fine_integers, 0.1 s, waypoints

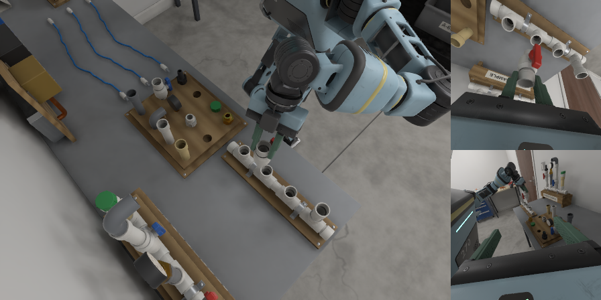R 392 -231 1147, 20 96 -18, 98 -21 -1, 110. L 530 399 1064, 41 15 -90, -35 94 0, 32. Base. Camera 754 592 1637, -24 -38 -89, -79 61 -5
39237,-23069,114728,-15049,-12164,-12529,11000,53011,39938,106387,-4781,26568,1050,3207,0,0,0

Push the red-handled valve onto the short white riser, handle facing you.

39233,-23062,114730,-15054,-12169,-12527,11000,51726,47136,108566,-4914,26597,1170,0,32,-15,3
